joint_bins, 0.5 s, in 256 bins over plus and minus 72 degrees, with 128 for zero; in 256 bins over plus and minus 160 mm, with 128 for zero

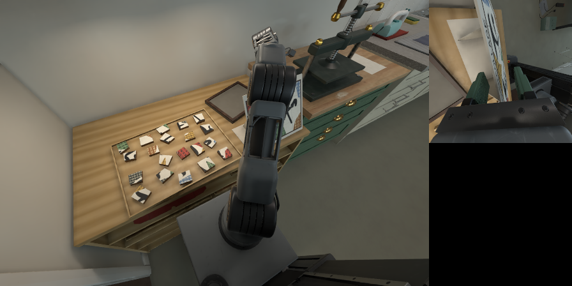R joints 36 39 63 -29 93 50, 424 -382 236, -48 -26 -84, -87 -3 50, 50. Torso joints 448. Base. Head -27 54. Camera 5 133 666, 52 -27 -81, -46 -89 0

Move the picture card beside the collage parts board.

128 128 128 128 128 128 0 128 128 128 128 128 128
